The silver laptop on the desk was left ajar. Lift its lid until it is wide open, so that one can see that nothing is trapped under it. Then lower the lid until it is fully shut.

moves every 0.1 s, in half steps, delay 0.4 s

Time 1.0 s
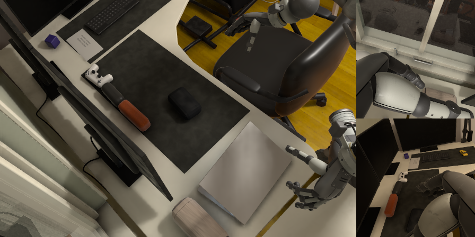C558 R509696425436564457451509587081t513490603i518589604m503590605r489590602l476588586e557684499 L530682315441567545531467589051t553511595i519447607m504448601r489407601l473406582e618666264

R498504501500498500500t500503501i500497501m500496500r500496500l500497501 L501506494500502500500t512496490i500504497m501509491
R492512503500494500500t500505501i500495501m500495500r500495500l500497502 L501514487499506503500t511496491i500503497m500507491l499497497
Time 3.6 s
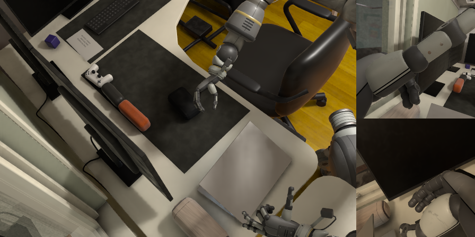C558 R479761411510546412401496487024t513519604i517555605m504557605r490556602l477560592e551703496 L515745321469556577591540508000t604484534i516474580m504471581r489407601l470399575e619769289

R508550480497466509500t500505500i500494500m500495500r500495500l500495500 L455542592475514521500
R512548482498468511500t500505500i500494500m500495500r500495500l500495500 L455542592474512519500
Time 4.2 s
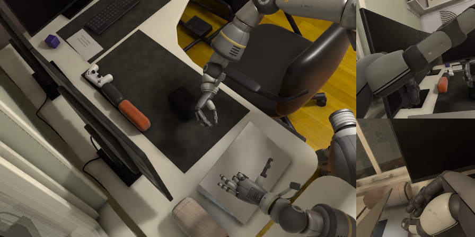C558 R481777404536546419413485452007t513527605i518545606m504547605r490547602l477551592e538711479 L501760350469566569577560478000t604484534i516474580m504471581r489407601l470399575e604776303

R528538491498468511500i500499500 L471536558461502506500
R529536493499470510500t501510496i499494497m500497498 L477536541463500503500
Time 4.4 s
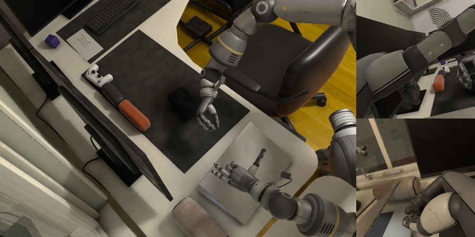C558 R484782403544547423420481442001t513530605i518543606m504544606r490544602l477548592e536716474 L496765359467571562572562469000t604484534i516474580m504471581r489407601l470399575e599777307

R526528495501476509500t502517493i499489496m500495498 L485530524469500501500
R517518496500484507500m500496498 L492518510478500500500
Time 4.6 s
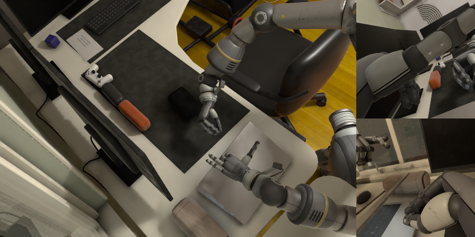C558 R486787402551549429429478433000t513532605i518543606m504542606r490543602l476545592e534720468 L492769368465577553568560459000t604484534i516474580m504471581r489407601l470399575e593777311

R509510499499490503500t502513495i500493497m500498499 L497510502489500498500
R503504501t501502499i500499500m500501500 L498504501496500498500
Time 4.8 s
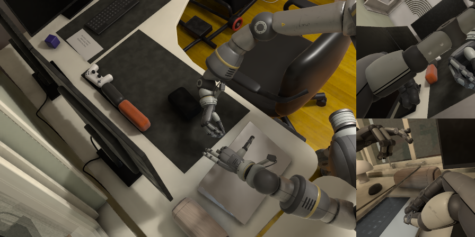C558 R490791401557550435438475426000t513534605i518543606m504542606r490543602l476544592e534725463 L489774373464583542567555450000t604484534i516474580m504471581r489407601l470399575e588776314

hold
hold
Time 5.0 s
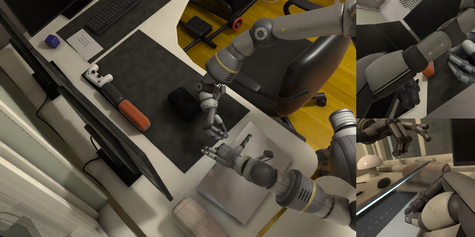C558 R492793401561552440445473421000t512535604i517541605m503540605r490543602l476544592e533728459 L487777375463587533567550444000t604484534i516474580m504471581r489407601l470399575e586776317

R501500497m500499500
R502504492 L495502503
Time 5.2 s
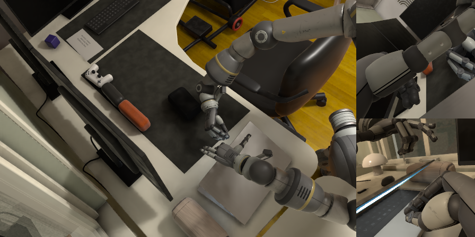C558 R493794401562553442448472419000t512536604i518542605m503540605r490543602l477544592e533730458 L487778375464588531567547443000t604484534i516474580m504471581r489407601l470399575e585776317

R505510482 L489504509
R511518466 L480510520
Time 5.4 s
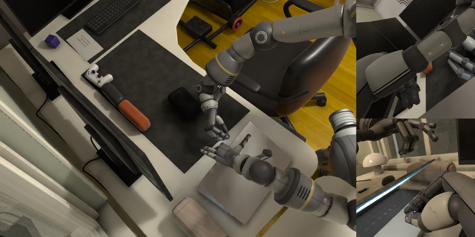C558 R493794401562553442448473419000t512535604i518543606m503541605r490543602l477544592e533730457 L487778375464588530567547443000t604484534i516474580m504471581r489407601l470399575e584775317

R517524450 L470518527
R523524437 L468528528
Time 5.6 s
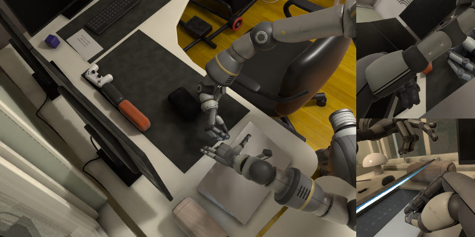C558 R493795400562553442448473419000t512535604i518543606m503541605r490543602l477544592e533730457 L487778375464588531567547443000t604484534i516474580m504471581r489407601l470399575e584775317

R524524434 L470536524e477490508
R522522442 L479538519e484492501
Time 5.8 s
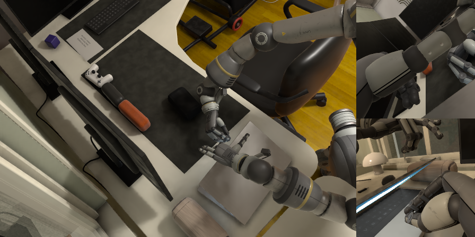C558 R494796398562553442448473419000t512535604i518543606m503541605r490543602l477544592e533730457 L486778376464588531567547443000t604484534i516474580m504471581r489407601l470399575e583775318

R516522458 L487538509e495498503
R509524477t500504499 L499538503e508504502
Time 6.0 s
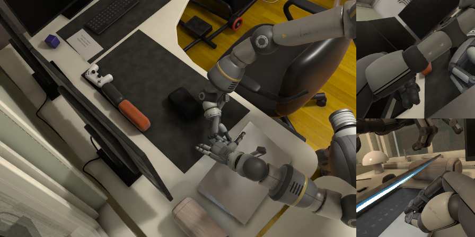C558 R496799392562553442448473419000t512535604i518543606m503541605r490543602l477544592e533732454 L482780379464588531567547443000t604484534i516474580m504471581r489407601l470399575e581775321

R503526493t501504499i499497499 L510534493
R500524500 L521526484
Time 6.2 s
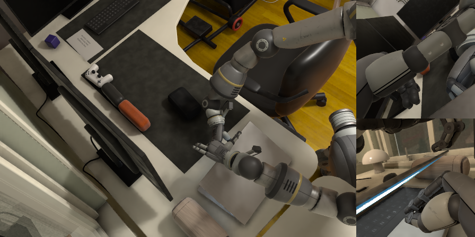C558 R498801385562553442448473419000t512535604i518543606m503541605r490543602l477544592e533733452 L479785382464588531567547443000t604484534i516474580m504471581r489407601l470399575e579774322

R503524501 L525514479
L523496477
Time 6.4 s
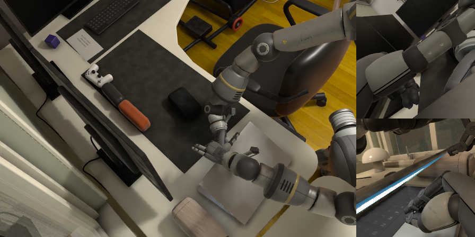C558 R500803381562553442448473419000t512535604i518543606m503541605r490543602l477544592e534735449 L478788383464588531567547443000t604484534i516474580m504471581r489407601l470399575e578774322

L518482481
R504520502 L511478488501500502500
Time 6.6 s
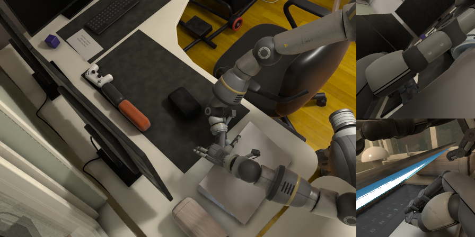C558 R500805381562553442448472419000t512535604i518543606m503541605r490543602l481543591e535737447 L480792381464588531567547443000t604484534i516474580m504471581r489407601l470399575e579774322

Ri500497499 L506478491i500502497m500501497
Li500505492m501503493
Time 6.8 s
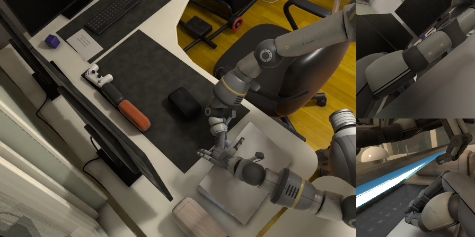C558 R499806381561553441448471420000t512535604i517543606m503541605r490542602l482543591e535739445 L483793379464588531567547443000t604484534i516474580m504471581r489407601l470399575e582775320

Li501507490m501506491
Ri500497499 Li501507490m502506490
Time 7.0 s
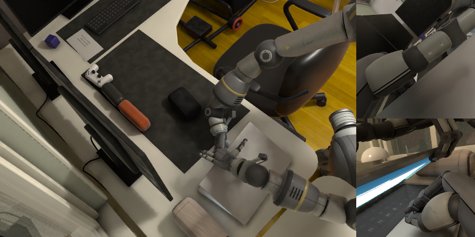C558 R499806381562552441448471420000t512535604i517543606m503541605r490542602l482543591e535739445 L485791378464588531567547443001t604484534i516472583m504470583r489407601l470399575e584775318

R504518507504500499500l494501501 Li501507490m502506490
Rr499499500 Li500507490m501506490
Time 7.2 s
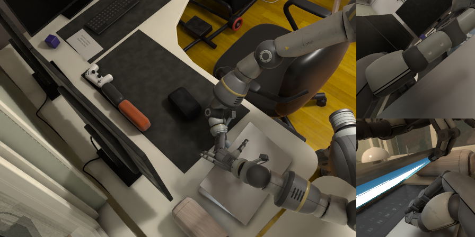C558 R499806380562552441448471420000t512535604i518543606m503541605r491542602l483543591e535739445 L485791377464588531567547443002t604484534i516470585m504469585r489407601l470399575e585776317

L500480500i498506490m500505490
Li497504491m498503492
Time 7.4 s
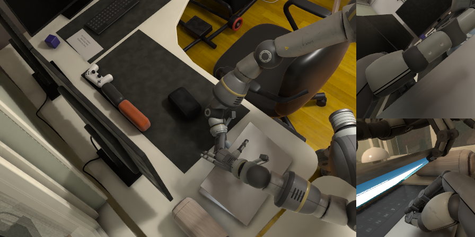C558 R499806380562552441448471420000t512535604i518542606m503541605r491543602l483543591e535739445 L485791377464588531567547443000t604484534i517472583m505470583r489407601l470399575e585776317

R503522508t500503499 L502476496i497502493m498501494
R501526509 L506468494i498500495m498499496
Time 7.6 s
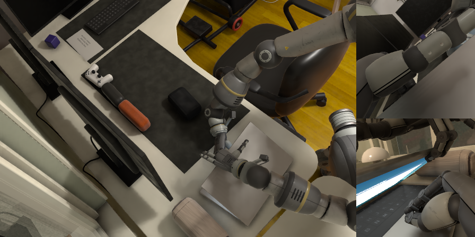C558 R499806380562552441448471420000t512535604i518542606m503541605r491543602l483543591e535739445 L485791377464588531567547443000t604484534i517474582m506472582r489407601l470399575e585776317

R501530509 L510456486501498502500i500499497m499497498
R501532509 L517446479502498503500i501500496m501497498
